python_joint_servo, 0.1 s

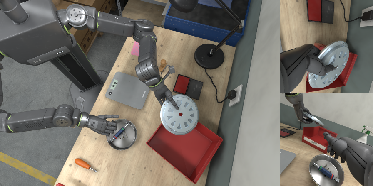R joints 84 14 -89 88 -123 33 -119, 553 171 123, -1 52 -85, 79 53 31, 0, tips 54 80 67, 19 55 81, 4 56 85, -10 53 80, -26 48 70. L joints 56 62 -37 98 -135 81 18, 626 436 186, 98 10 -20, 22 -28 93, 10, tips 19 -29 104, 15 -52 104, 3 -50 103, -10 -46 101, -23 -51 92. Torso joints 716. Camera 744 260 845, -34 10 -94, 40 91 -5
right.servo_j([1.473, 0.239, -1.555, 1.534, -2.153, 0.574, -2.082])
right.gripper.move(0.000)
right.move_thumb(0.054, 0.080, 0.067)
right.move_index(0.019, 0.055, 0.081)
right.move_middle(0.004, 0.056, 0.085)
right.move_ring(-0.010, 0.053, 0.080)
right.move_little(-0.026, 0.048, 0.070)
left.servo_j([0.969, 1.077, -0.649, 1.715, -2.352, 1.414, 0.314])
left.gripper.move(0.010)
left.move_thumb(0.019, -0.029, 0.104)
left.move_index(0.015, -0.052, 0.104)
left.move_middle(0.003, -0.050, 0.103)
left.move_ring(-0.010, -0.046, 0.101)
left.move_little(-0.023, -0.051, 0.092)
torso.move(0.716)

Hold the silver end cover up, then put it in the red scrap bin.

right.servo_j([1.474, 0.240, -1.554, 1.538, -2.155, 0.576, -2.079])
right.move_thumb(0.054, 0.081, 0.067)
left.servo_j([1.202, 0.875, -0.879, 1.418, -2.469, 1.374, 0.352])
left.gripper.move(0.000)
left.move_thumb(0.018, -0.067, 0.081)
left.move_index(0.017, -0.028, 0.092)
left.move_middle(0.004, -0.034, 0.094)
